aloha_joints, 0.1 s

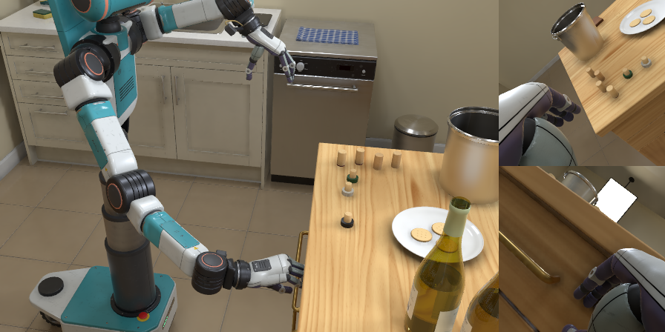R joints 34 29 25 44 -93 57 93, 644 -486 46, 61 21 -76, 72 26 65, 31, tips 15 25 122, 21 71 123, 4 71 123, -13 70 119, -27 72 108. L joints 106 15 -78 98 68 -98 79, 516 -60 385, 0 0 -100, -100 0 0, 93, tips 15 10 122, 21 -103 119, 4 -105 123, -13 -106 119, -28 -102 98. Torso joints 454. Camera 679 -1403 940, -14 84 -53, 99 17 1
[1.841, 0.269, -1.369, 1.711, 1.189, -1.704, 1.375, 1.00, 0.015, 0.010, 0.122, 0.021, -0.103, 0.119, 0.004, -0.105, 0.123, -0.013, -0.106, 0.119, -0.028, -0.102, 0.098, 0.599, 0.511, 0.428, 0.760, -1.628, 0.990, 1.616, 0.33, 0.015, 0.025, 0.122, 0.021, 0.071, 0.123, 0.004, 0.071, 0.123, -0.013, 0.070, 0.119, -0.027, 0.072, 0.108, 0.454]

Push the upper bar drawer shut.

[1.840, 0.268, -1.370, 1.705, 1.188, -1.701, 1.371, 1.00, 0.015, 0.010, 0.122, 0.021, -0.103, 0.119, 0.004, -0.105, 0.123, -0.013, -0.106, 0.119, -0.028, -0.102, 0.098, 0.626, 0.515, 0.420, 0.715, -1.627, 0.994, 1.596, 0.33, 0.015, 0.024, 0.122, 0.021, 0.071, 0.123, 0.004, 0.071, 0.123, -0.013, 0.074, 0.120, -0.028, 0.075, 0.107, 0.454]
